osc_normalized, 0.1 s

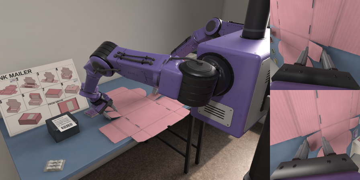R 600 -165 33, 0 53 -85, 0 85 53, 44. L 600 178 34, 0 -53 -85, 1 85 -53, 44. Base. Camera -206 669 650, 69 -56 -46, -64 -76 -3

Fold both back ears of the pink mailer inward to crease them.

[0.003, 0.071, 0.066, 0.000, 0.000, 0.000, 0.06, 0.000, -0.070, 0.066, 0.000, 0.000, 0.000, 0.08, 0.000, 0.000, 0.000]
